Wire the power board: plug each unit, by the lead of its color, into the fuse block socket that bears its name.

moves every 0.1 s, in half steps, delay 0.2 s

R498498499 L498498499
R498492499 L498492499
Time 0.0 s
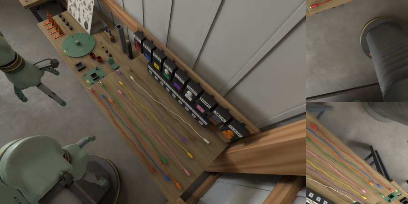C566 R446630254500600500420500560142t500418647i571541647m429541647e490592204 L402625317500600500581500441142t500582647i571459647m429459647e336586330

R496478499e499482502 L496478499e504482499
R496458499e499464502 L497458497e503464499
R497442497e499446502 L497442497e503448499
R497436497e499442502 L497436497e503442499
R497440497e499444502 L499440497e504444499
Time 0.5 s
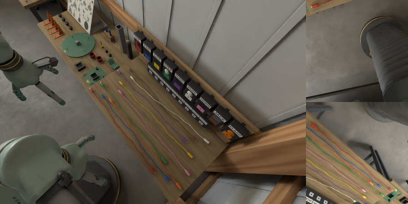C566 R446626254500600500420500560142t500418647i571541647m429541647e490587204 L402621317500600500581500441142t500582647i571459647m429459647e336581330

R498454499e503454503 L498454499e504454506
R498474499 L498474499
hold
hold
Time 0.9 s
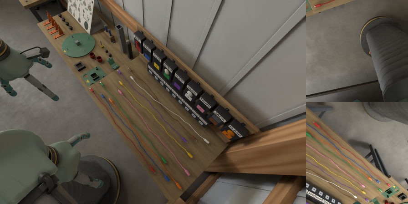C566 R446617254500600500420500559142t500418647i571541647m429541647e490579204 L402612317500600500581500441142t500582647i571459647m429459647e336574330

hold
hold
hold
hold
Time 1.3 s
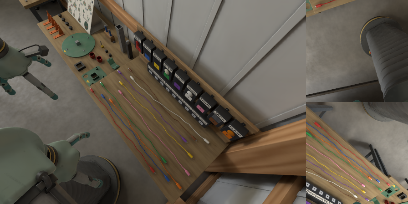C566 R446616254500600500420500560142t500418647i571541647m429541647e490578204 L402612317500600500581500441142t500582647i571459647m429459647e336573330

B503500499
B509501495
B518502489
B528503483
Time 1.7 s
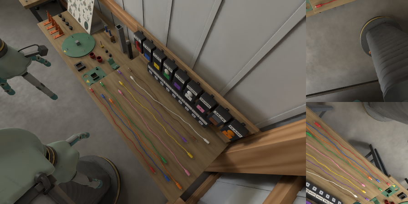C566 R446616254500600500420500560142t500418647i571541647m429541647e491578205 L403611317500600500580500440142t500582647i571459647m429459647e337573332

B536503479
B543503475
B547504472
B551504470
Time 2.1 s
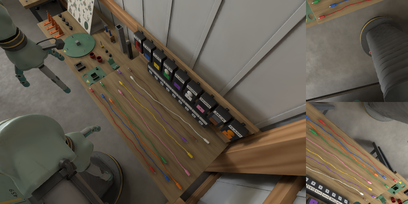C566 R455616261500600500423500564142t500418647i571541647m429541647e495578208 L414612326500600500577500437142t500582647i571459647m429459647e347573340

B551504470
B551504470
B548504472
B544504474
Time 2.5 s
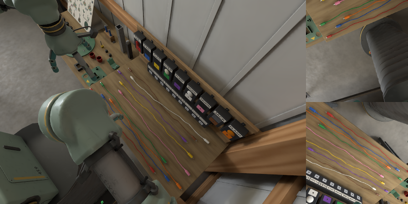C566 R472616272500600500429500571142t500418647i571541647m429541647e508578215 L438612340500600500571500429142t500582647i571459647m429459647e375573363

B538503477
B531503481
B523502487
B513501493
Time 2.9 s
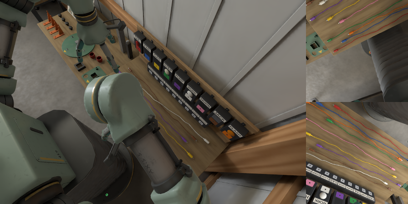C566 R485616278499600500434500576142t500418647i571541647m429541647e517578219 L456612349500600500566500425142t500582647i571459647m429459647e393573375

hold
hold
hold
hold
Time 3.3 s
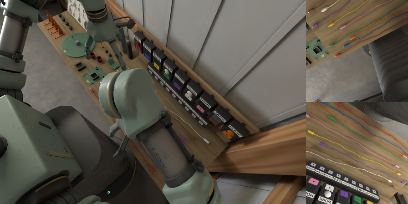C566 R487616278500600500435500576142t500418647i571541647m429541647e519578220 L459611350500600500565500424142t500582647i571459647m429459647e397573378

hold
hold
hold
hold
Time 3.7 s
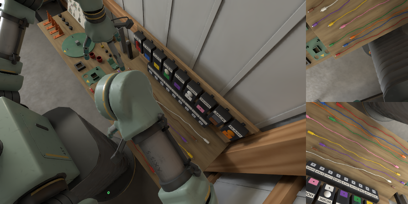C566 R487616279500600500435500576142t500418647i571541647m429541647e518578220 L459612350500600500565500424142t500582647i571459647m429459647e397573378

hold
hold
hold
hold
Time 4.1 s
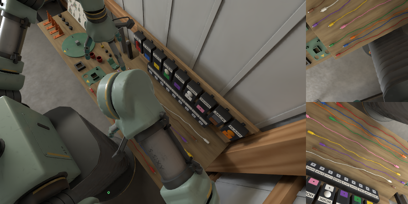C566 R487616278500600500435500576142t500418647i571541647m429541647e519578220 L459611350500600500565500424142t500582647i571459647m429459647e397573378

R515504505506494506500t500502500i498499500m502499500 L485504512489498500500t500497500i498501500m502501500
R531512509512488513500t500511500i491495500m509495500 L469510523479498499500t500489500i490506500m510506500
R547518512517484517500t500512500i490494500m510494500 L454514534471496498500t500488500i490506500m510506500
R552522514521480518500t500510500i491495500m509495500 L446516538465496498500t500490500i490506500m510506500
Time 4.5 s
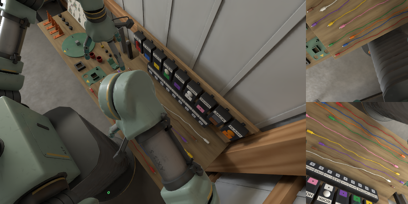C566 R489617279496600502433496574140t500422647i568539647m433539647e520580218 L457612351500600495565497424140t500578647i568461647m432461647e395575380

R556526516525478520500t500507499i491495499m509495499 L443518539463494497500t500493500i491505500m509505500
R556530516527478520500t500506500i491495500m509495500 L440520536459492496500t500494500i490505500m510505500
R558534516529478521500t500505500i491495500m509495500 L440522532457492495500t500495500i490505500m510505500
R557538518531476522500t500506500i490494500m510494500 L441524530455492495500t500494500i491506500m509506500
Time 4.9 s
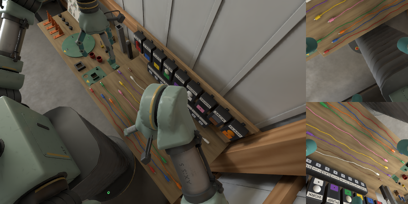C566 R498621283484598514426478564113t500434647i555532647m445532647e523590211 L448615357502597475567480429112t500566647i555468647m445468647e384585388

R555540524533476520500t500507500i490494500m510494500 L444526527456490493500t500493500i490506500m509506500
R550544526536478519500t500508500i490494500m510494500 L445526523456490493500t500492500i490506500m510506500
R544544531538480518500t500508500i490494500m510494500 L450524516457488491500t500492500i490506500m510506500
R538546535540480519500t500508500i490494500m510494500 L455524514457488491500t500492500i490506500m510506500
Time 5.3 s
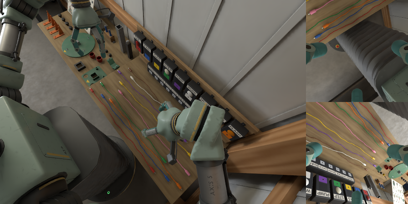C566 R508628287469591528423458548090t500442647i544525647m456525647e525602205 L439620361508587451570460441089t500557647i543475647m456475647e370598394

R532546541540482519500t500508500i490494500m510494500 L463524508457486491500t500492500i490506500m511506500
R527548544543484517500t500508500i489494500m511494500 L471524504457484491500t500492500i489506500m511506500
R524550547543488515500t500511500i489494500m511494500 L481522500457482491500t500489500i489506500m511506500
R519550547545490516500t500512500i489494500m511494500 L488520498457480491500t500488500i489506500m511506500
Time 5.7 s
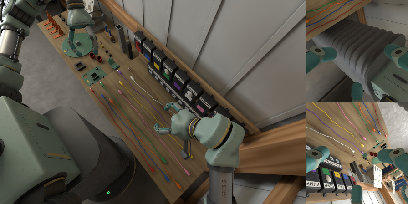C566 R513636294455578544424441528065t500452647i532518647m468518647e526613203 L433624362517571432571443458064t500548647i532482647m469482647e358609395

R517550548545496516500t500512500i489494500m511494500 L498520495457478491500t500488500i489506500m511506500
R513550547546500514500t500512500i495497500m505497500 L507520492458476493500t500487500i495503500m505503500
R511548546547506512500t500513500i495497500m505497500 L517518489460476494500t500487499i495503499m505503499
R509548546545510510500t500513500 L525518490460474494500t500487499
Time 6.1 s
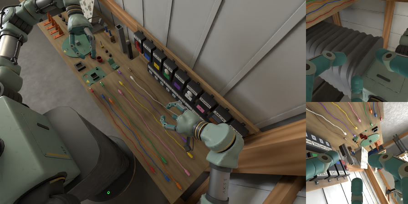C566 R516644303447560560429430508038t500467647i520512647m480512647e526626203 L433627362530551419571432483037t500533647i520488647m480488647e349619395

R508546543545514510500t500504498i492495497m508495497 L536518489462470495500t500491496i485509493m515509493
R507544541544518507500t500515493i478487488m522487488 L542520490463468495500t500498500i499501500m501501500
R506540538540524506500t500505499i495497498m505497498 L551520488465466498500t500494498i492505496m508505496
R506536536537528503500t500513496i489494493m511494493 L557520489467466499500t500483492i483510488m517510488
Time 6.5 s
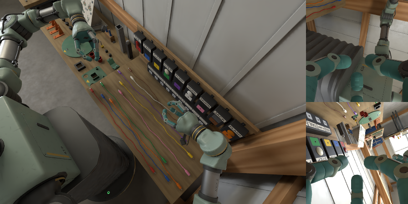C566 R518652311448539576434425493015t500479645i511506644m489506644e523639201 L439630360545531416569429511015t500520644i511494644m489494644e345625393

R505532534533532501500t500495504i511507505m489507505 L564522487470466502500t500501501i502499501m498499501
R504528531530532498500 L568524488471466503500t500506503i510494505m490494505
R503524529527534497500 L570526487475464504500t500509505
R503520527525534496500 L570528487477464505500t500503502
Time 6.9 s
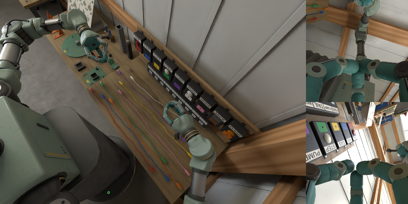C566 R519658318462522590433426489015t500483646i513507644m487507644e519651198 L449633359561516422565433537012t500517645i511495644m489495644e344631393

R499516525522534497500 L570530487479466505500
R498516525520532497500 L570532489481466506500
R494514523517530493500 L568534488483466507500
R493512521516530491500 L565536489487466508500
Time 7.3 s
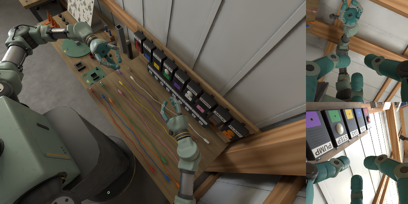C566 R520661323480510598430429493024t500480647i517510646m483510646e515658197 L462639357574509434557441557024t500520647i517490646m483490646e348637393

R489512519514528486500 L564538489489466507500
R485512518514526479500 L561542490493468508500
R482512515511522470500 L555544490495468507500
R483514513509522463500 L549548494500468506500
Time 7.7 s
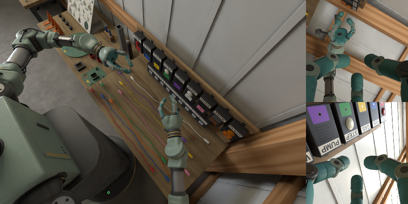C566 R519663326495503600426433498024t500480647i517510646m483510646e515659197 L472644356584508447549448570024t500520647i517490646m483490646e351639393

R483516511504520459500 L543552494507470505500
R484516509498520457500 L535556498514470503500
R486512510494520457500 L528558499518470502500
R490512511489520460500 L523558502522470504500
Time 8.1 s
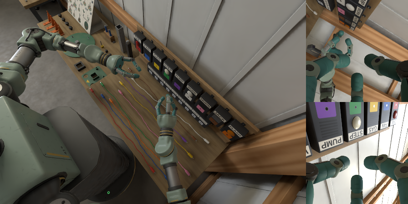C566 R517666329508498600412453506024t500480647i517510646m483510646e520652202 L482655356593511464536448578024t500520647i517490646m483490646e360637394

R493514513481520464500 L520556505523470506500
R498518512475520468500 L516554510523470508500e550482503
R501524509471518473500 L512550515519470513500
R504528506468516478500 L510546519515468518500
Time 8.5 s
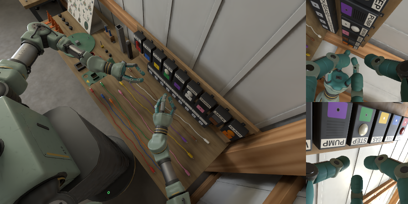C566 R516669331520503598405474520024t500480647i517510646m483510646e522648208 L486665357597517482524440576024t500520647i517490646m483490646e368632395

R503532503463516478500 L508540520513468522500
R506532502461516480500 L507538522512466526500
R505534498459514479500e515456552 L502534524511468529500
R506532494458512481500 L499530525510468531500
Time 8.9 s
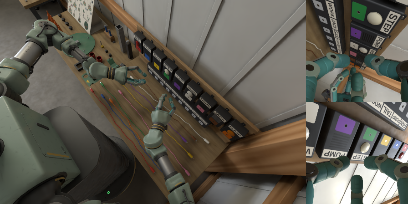C566 R517675332530519593406492532024t500480647i517510646m483510646e525642215 L488673361596529502518436575024t500520647i517490646m483490646e376629395

R507530492458512481500 L495526526512468532500
R508526490459512479500 L491524524514468533500
R509522486457512478500 L485520524516468533500
R512518483457512476500 L482516526516466533500e565464485
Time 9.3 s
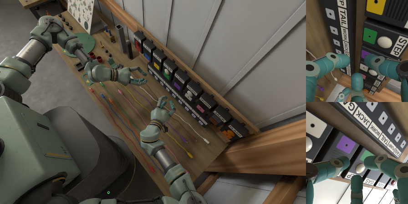C566 R519681331540536584408512538024t500480647i517510646m483510646e526636223 L487678366587544521516434574024t500520647i517490646m483490646e386624394

R513514481457512476500 L477512528519466530500e564468482
R514510479459512477500 L474508531520466528500
R514506478460512475500 L469504533522468527500
R515504476460510475500e497470550 L464502534525468526500
